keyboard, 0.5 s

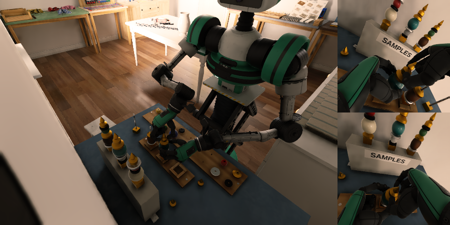R -18 567 474, 5 96 -26, -95 -3 -31, 14, tips 17 26 107, 18 66 108, 7 43 66, -9 40 59, -22 40 53. L -15 606 471, -82 33 46, 49 -1 87, 38, tips 15 -16 124, 23 -70 126, 6 -69 125, -10 -43 56, -22 -42 51. Base. Camera 702, 0 66 76, 100 -1 0

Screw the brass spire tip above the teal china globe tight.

R> d2 f1 q49 z7 thumb 0 -2 0 index 0 2 0 middle -1 -1 8 ring -1 0 6 little -1 -1 6 L> x15
